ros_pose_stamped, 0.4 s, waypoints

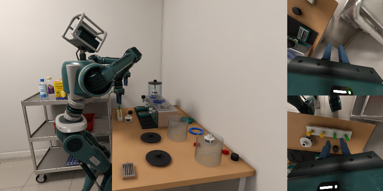R 303 109 110, -1 -1 -100, -1 100 -1, 31. L 459 314 212, -1 0 -100, 1 100 0, 22. Base. Camera -182 -1109 504, 49 83 -25, 86 -51 0
right_pose: {position: {x: 0.3027, y: 0.1085, z: 0.1100}, orientation: {x: 0.004, y: -1.000, z: 0.004, w: 0.003}}
right_gripper: {position: 0.0306}
left_pose: {position: {x: 0.4585, y: 0.3141, z: 0.2124}, orientation: {x: -0.004, y: -1.000, z: 0.002, w: 0.003}}
left_gripper: {position: 0.0219}
base: {forward: 0.0000, left: 0.0000, turn_left: 0.000}

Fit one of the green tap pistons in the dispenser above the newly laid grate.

right_pose: {position: {x: 0.3028, y: 0.1073, z: 0.0682}, orientation: {x: 0.004, y: -1.000, z: 0.002, w: 0.002}}
left_pose: {position: {x: 0.4579, y: 0.3144, z: 0.2124}, orientation: {x: -0.004, y: -1.000, z: 0.002, w: 0.003}}
